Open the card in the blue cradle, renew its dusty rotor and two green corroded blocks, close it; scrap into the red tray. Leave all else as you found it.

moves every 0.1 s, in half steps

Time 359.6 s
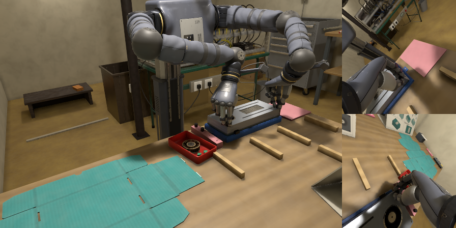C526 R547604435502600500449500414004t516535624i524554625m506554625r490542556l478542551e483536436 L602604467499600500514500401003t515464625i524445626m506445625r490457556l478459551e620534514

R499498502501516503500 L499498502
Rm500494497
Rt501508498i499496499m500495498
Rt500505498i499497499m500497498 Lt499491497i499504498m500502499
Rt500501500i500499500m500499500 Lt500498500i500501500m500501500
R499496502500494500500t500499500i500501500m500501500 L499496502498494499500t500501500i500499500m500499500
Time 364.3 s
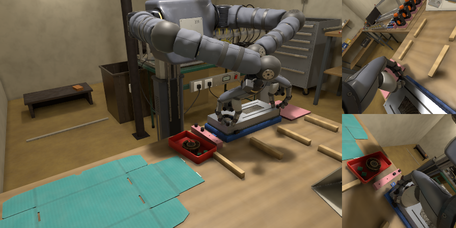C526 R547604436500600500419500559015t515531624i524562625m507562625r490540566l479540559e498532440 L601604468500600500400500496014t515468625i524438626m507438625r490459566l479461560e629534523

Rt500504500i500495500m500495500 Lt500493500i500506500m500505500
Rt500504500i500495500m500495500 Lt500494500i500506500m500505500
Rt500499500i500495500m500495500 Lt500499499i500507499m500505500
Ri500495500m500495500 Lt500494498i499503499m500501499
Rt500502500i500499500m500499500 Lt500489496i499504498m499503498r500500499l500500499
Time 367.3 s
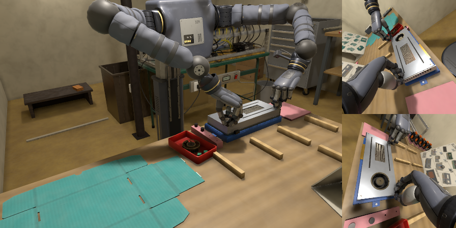C526 R547604436500600500600500492004t513535624i523554625m506555625r490543556l478542551e453516438 L602604468500600500583500555003t515463625i524445625m506444625r490457556l478458551e644529550

R497500501500552500500t503513496i500496499m500493497 L496498500502552501500
R497500501500558500500 L496498500502560501500
R497500501500562500500 L496500500500562500500e477516450
R499502502499576502500 L496500500500574500500
R499502502499592502500 L494500501501592498500t500483494m500505498
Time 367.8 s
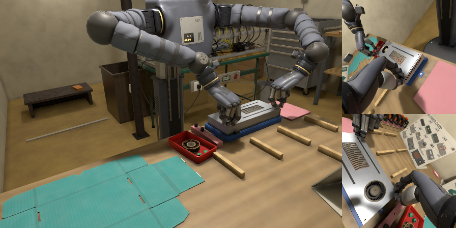C526 R547604436500600500580500440004t514536624i524555625m507556625r490543556l478542551e453525437 L602604468500600499600500502004t515463625i524445625m506444625r490457556l478458551e639534539

R499500502500602500500e568530486 L494500501503602499500e448508415
R498502499500606500500 L494500501503606499500
R497500501501606503500e596522494 L494498501503606499500
R497500501501604503500 L494500501503604499500e443496438
R497500501501604503500 L496500502503604499500
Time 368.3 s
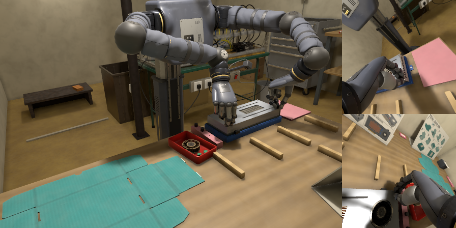C526 R547604435501600500497500400004t514536624i524554625m507555625r490543556l478542551e474531435 L602604467499600499560500420003t515463625i524444625m506444625r490457556l478458551e625535519

R497500501501604503500e582528509 L495498504501604498500e459484460
R497500501501574503500e558512509 L495498504501574498500
R499500502501532503500 L498498503504534498500
hold
hold
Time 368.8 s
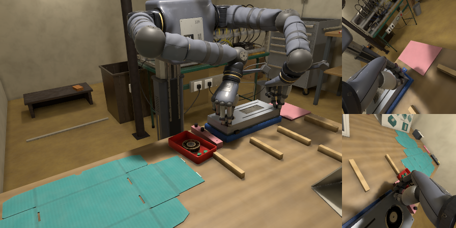C526 R547604435501600500448500415004t514536624i524554625m507555625r490543556l478542551e485535436 L602604467500600500511500401003t515462625i524444625m506444625r490457556l478458551e619533513

R497498501t503512496m499494497 Lt499485495m500504498
R497496501500498500500t501505499i499498500m499497499 L497496505500496500500t500493498i499503499m500502499
R497494501500486500500t500499500i500501500m500501500 L497492505500484500500t500501500i500499500m500499500
R497492501500466500500t500498500i500502500m501502500 L498490503501466498500t500502500i500498500m500498500
R497492501500436500500t500498500i500503500m501503500e455474493 L498492503501436498500t500502500i500497500m500497500
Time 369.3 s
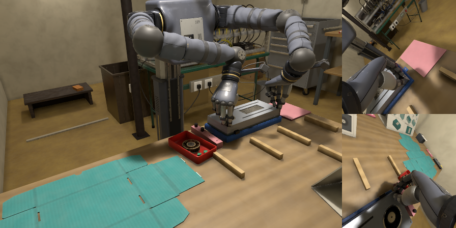C526 R547603435500600500454501411007t515534625i524555626m506556626r490543556l478542551e483534436 L602603467499600500519500402007t515464626i524443626m506443625r490457556l478458551e620533514

R499496502500410500500t500497500i500504500m500504500e434470492 L498496503500408500500t500503500i500496500m500496500
R499500502500398500500t500494500i500507500m500507500r500498502l500499502 L501500503500396500500t500508499i500492500m500493500r500502502l500501501
R501500503501394498500t500496500r500498506l500499503e405476501 L502500501500394500500t500507498i500495500m500496500r500502506l501502505e556504564
R499500502501394498500t500499500m500504500r500500505 L502500501500394500500t500504499r500500505l500501504
R499498502501394498500i500502500r500500503l501498505e413478511 L501498503500396500500t500500499r500501503l500501503e559494582
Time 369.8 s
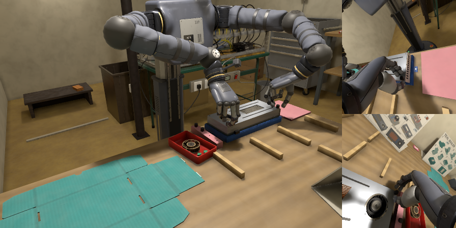C526 R547603436500600501547501412020t515528625i524563625m507564625r490541561l478541554e461527435 L602603467501600500592499460022t515472624i524436626m506436625r490459561l478460555e633535528

R499498502501400498500r500500502l501499504 L501498503499400502500t500499500r500500502l500500502
R500500500501406498500m499500500r500500502l500500503e459460512 L502500504499406502500t500499500r500500502e542486579
R500502500501422498500r500500502l500500502 L501500503499422502500r500500502
R501498498501442498500r500500502e501458506 L502500501499442502500t500499500r500500502l500500502
R501500498501454498500r500500502 L500500500500454500500r500500502
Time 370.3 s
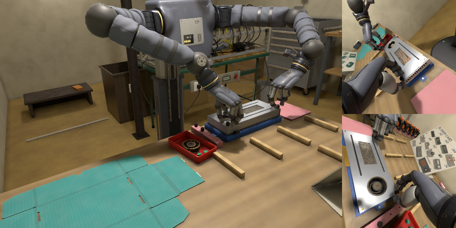C526 R546603436499600501596501471020t515529625i524564625m506564625r490541564l478539559e452517438 L602603468500600500593500536020t515471624i524436626m506436625r490459563l478460557e643532546

R502498497501458498500r500500502l501500501 L500500500500458500500r500500502
R499498497500458500500e503500499 L499500502500458500500l501500501e508478524
R501498498498454499500r500499501 L499500502500454500500r500501501l501500501
R499502502500452500500 L500500500500452500500
R499500502500450500500 L500500500500450500500l500501501e498452506
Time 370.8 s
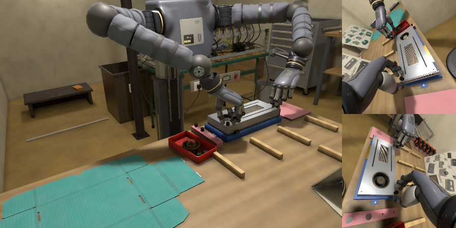C526 R547603436499600500599501512020t515529625i524564625m506564625r490540566l479539560e452519437 L602603468500600500570500571020t515471624i524436626m506436625r490460566l479460559e645526552

R500500500501448498500 L500500500500450500500e489428491
R500500500501450498500 L500498500500452500500e485432486
R499500502501454498500 L499498502500456500500e489458491
R502498501500456500500 L499500502500458500500
R502498501498458499500 L500500500500458500500
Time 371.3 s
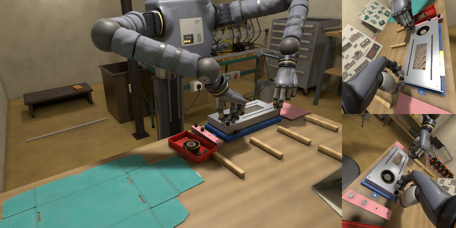C526 R546602436500600501584500554020t515529625i524564625m506564625r490540566l479539560e455529436 L601602468500600500534500594020t515471624i524436626m506436625r490460566l478461560e643513551

R500500500498458499500 L500500500500456500500
R500502500500446500500 L500500500500444500500
R500500500500428500500e565510494 L501500498500426500500
R500500500500414500500 L502500497500412500500e493534467
R501500498499404502500 L499500497498402499500
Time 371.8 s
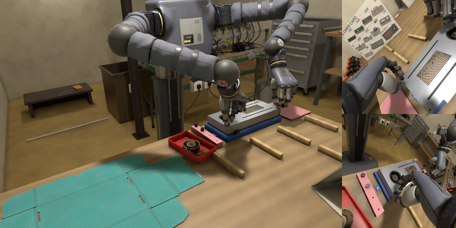C526 R546602436500600500548500588020t515529625i524564625m506564625r490540566l479539560e469533435 L602603468500600501484499599020t515471624i524436626m506436625r490460566l478461560e643522549

R501500498499398502500 L498500499498396499500e468520423
R500502500500394500500 L498500499500394500500
R500500500498394499500e586496514 L500500500500394500500e454520419
R500500500497394501500 L499500502503394499500
R498500499497402501500e560486514 L497500501503402499500e453524432
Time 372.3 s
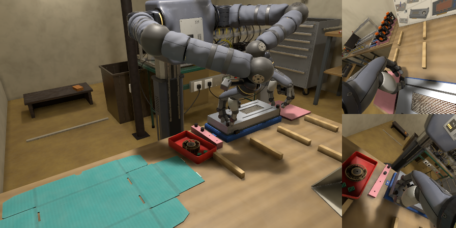C526 R547603436501600500455500589020t515529625i524564625m506564625r490540566l479539560e492533438 L602603468500600499409500542020t515471624i524436626m506436625r490460566l478461560e634529529

R498506499499428502500 L497506501503428499500
R498508499499456502500 L497510501500456500500
R500506500499480502500 L499506502500480500500
hold
hold
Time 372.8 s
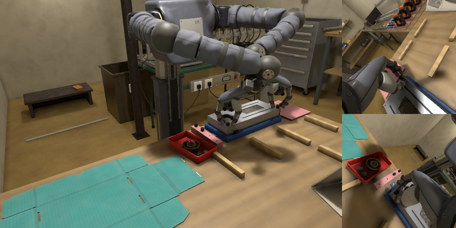C526 R547604436499600500419500558020t515530625i524564625m506564625r490540566l479539560e497532440 L602604468500600500400500496020t515471624i524436626m506436625r490460566l478461560e628533522

hold
Rt500506500i500495500m500495500 Lt500496500i500506500m500505500
hold
Rt500506500i500495500m500495500 Lt500496500i500506500m500505500
Rt500501500i500494500m500494500 Lt500496500i500506500m500505500
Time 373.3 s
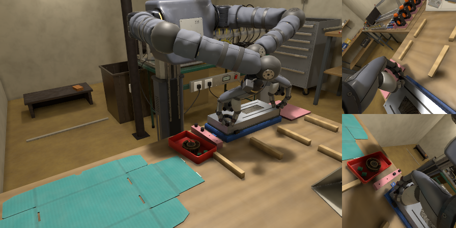C526 R547604436499600500419500559010t515534625i524559626m506559626r490540566l479539560e497532440 L602604468500600500400500496010t515467624i524442626m506441625r490460566l478461560e628532522

Ri500495500m500495500 Lt500496500i500506500m500505500
Ri499494500m500494500 Lt500496500i500507499m500505500
Ri499494499m500494499 Lt500499500i499503499m500501500
Rt501508498i499498499m500498499 Lt501495498i499504498m500502498l501500499
Rt501513496i499497498m500497497r500500497l500500498 Lt501489496i498506497m500504497r500500497l501500497
Rt502517495i498495498m500496497 Lt501487496i498508497m500506497
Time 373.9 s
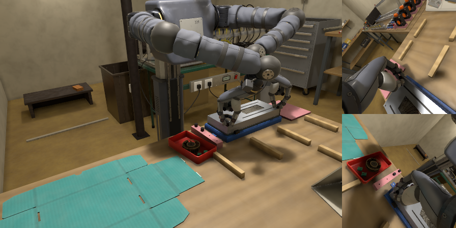C526 R547604436500600500419500559005t515534625i524555626m506555626r490540565l479539559e497532439 L602604468500600500400500496005t515465624i524445626m506444625r490460565l479461558e628532522

R499500502500512500500i499494498r500500497l501500497 L500500500500512500500t501488496r500500497
R499500502500550500500i499493497m499494497r500500497e475506494 L500500500500552500500r500500497l501499497
R499500502500586500500l501501498 L500500500500586500500e538468548
R499498502500602500500r500500497l500500498 L500500500500600500500r500500497
R499500502500604500500 L500500500500602500500r500500497l500500498
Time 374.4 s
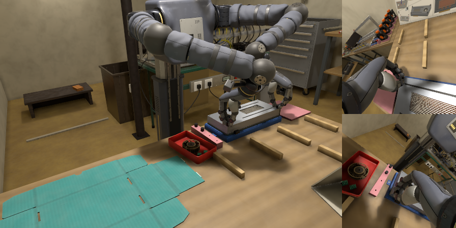C526 R547604435499600499460501592003t514536624i525554625m506554625r490540561l479540555e490534437 L602604468500600500412500548004t515465624i524446626m506445625r490460560l479460554e635528531

R498500503501604498500r500501497l500500498e410506485 L499498502500604500500t502489497i498506498m500504498l500500498e542478579
R498498503501604498500 L499500502500604500500t502488496r500499498
R498498503500606500500i498494498m500496498r500501498l500501498e402494494 L499500502499602502500l500499499e529476573
R499498502503600499500 L499500502499598502500i498507497r499499499l500499499
R498498503501582498500r500501498l500501498e424486504 L497500501500582500500t501488496r499499499
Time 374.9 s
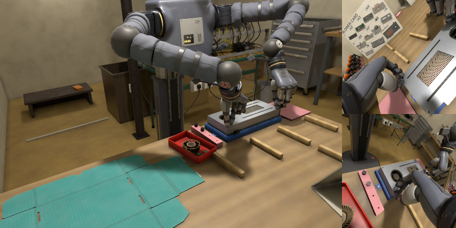C526 R547604435499600499544501590003t514536624i525554625m505554625r490541558l478540553e466534435 L602604468500600500480500598004t516464624i524445626m507445625r491460558l479460552e644521550

R498498503501568498500 L497500501500566500500
R500498504501560498500 L497500501499560502500m499505498r500499499l500499499
R500498504501552498500r500501499l500501499e464480505 L497500501499552502500t501490497i499507498m499504498r500499499e491474492
R500498504500542500500 L498498499500542500500e486470484
R501498503500538500500 L500498500500536500500t501491497i499505498m500502499r500498499
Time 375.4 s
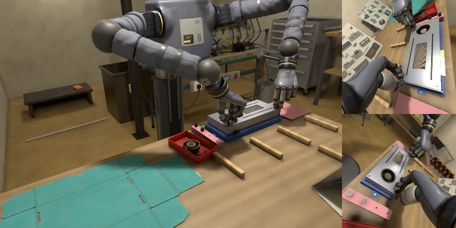C526 R547604435500600500588501548003t513536624i524554625m505554625r490542556l478542551e454529436 L602604468500600500540500592003t515464624i524446626m506446625r490458556l478458551e642511549

R501498503501536498500 L498500499498534499500i499505498e515544517
R501498503500536500500 L497500501500536500500t500490497
R501500503501536503500 L499498502500536500500t500488496i499505498m500502499e514566516
R499500502500538500500 L500498500500538500500t500487496i498506498m500503499e510566511
R499500502500542500500 L498498499500542500500t500489496e505564503
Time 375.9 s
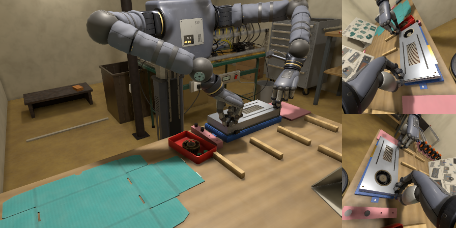C526 R546604435499600500599501515003t513537624i524555625m506554625r490542556l478542551e452522437 L602604468500600500568500574003t516464624i524446625m506446625r490457556l478458551e645526553

R499500502500544500500 L497498501499544502500t500488496
R500500504500542500500t504513496i498492497r499501500e503478502 L497498501499544502500
R500500504502544501500e491512499 L498500499500546500500
R498500503502552501500 L497500501501554498500
R499500502500560500500 L497498501501560498500
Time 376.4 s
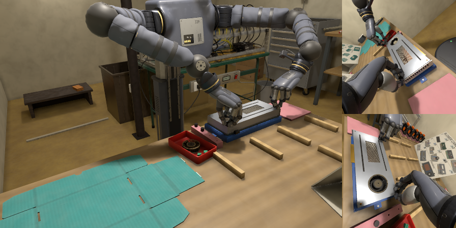C526 R546604436499600501596501473002t513537624i525554625m505555625r490543556l478542551e452519438 L602604468500600500593500538003t516464624i524446626m506446625r490457556l478458551e643535547

R501500503498564499500 L500500500500564500500
R499500502498578499500 L500500500500576500500
R500500500499594502500e548530488 L497500501501592498500e457508423
R500500500499602502500 L497500501501602498500
R500500500499604502500t505512496e587520486 L497500501501604498500e443492419
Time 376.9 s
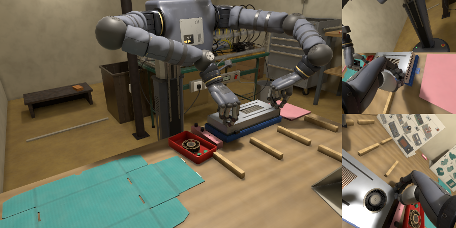C526 R547604436500600501551500414002t514537624i525554625m506555625r489543556l478542551e460528435 L602604468499600500593501463003t516464624i524446626m506446625r490457556l478458551e634538530

R498500499499604502500 L497500501501604498500e442482428
R498500499499606502500 L499500502499604497500t498488496
R497500501499606502500e588530506 L499498502501604498500e451488447
R497500501501602503500t507514495e583520510 L500500500502602497500
R497498501501570503500 L499500502500570496500
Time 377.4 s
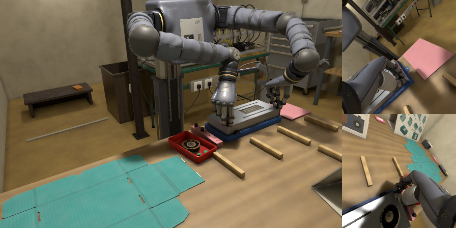C526 R547604436501600500458501409002t512537624i525553625m506555625r489543556l478542551e483534436 L602604468499600500524500403003t516464624i524446626m506447625r490457556l478458551e621535515

L499498502499530497500
R497498501499506502500t507512496i497495498
Rt507513496i497494498m500494498
Rt508513496 Lt496488496
Rt506511497i498494498 Lt497490497i499506498m500501499
